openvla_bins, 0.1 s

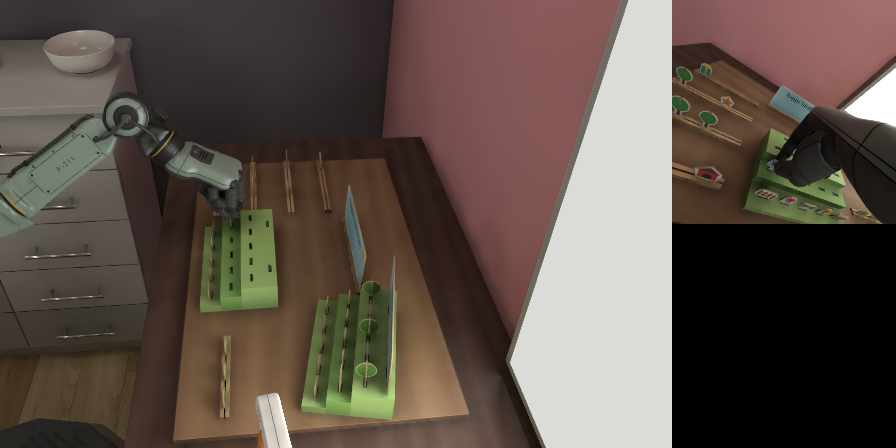R -204 -24 1162, 10 76 64, 99 -3 -12, 0, tips 20 49 148, 23 64 150, 8 54 76, -14 51 67. Base. Camera 797, 3 -78 -63

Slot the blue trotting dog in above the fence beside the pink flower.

128 128 128 128 128 128 0 128 128 128 128 128 128 128 128 128 128 128 128 128 128 128
